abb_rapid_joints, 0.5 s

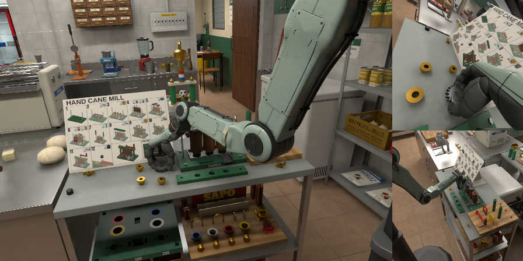R joints 5 14 80 18 -62 -31, 659 23 -5, 0 0 -100, 93 38 0, 49, tips 20 23 149, 31 91 150, 8 90 149, -13 49 74. Torso joints 834. Camera -122 492 515, 71 -59 -39, -66 -75 -5
MoveAbsJ [5.0,13.6,80.5,18.1,-61.7,-31.0], vmax, fine, tool0;
g_MoveTo 48.8;
Set_thumb [19.9,22.6,148.6];
Set_index [31.3,90.8,150.0];
Set_middle [7.7,90.2,149.4];
Set_ring [-13.3,48.6,74.3];
Set_torso [833.9];

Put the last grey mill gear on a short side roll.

MoveAbsJ [5.0,13.8,88.5,16.9,-69.6,-28.3], vmax, fine, tool0;
g_MoveTo 33.8;
Set_thumb [21.5,47.4,143.6];
Set_index [29.1,76.6,147.0];
Set_middle [7.8,78.5,146.4];
Set_ring [-13.3,50.3,68.5];
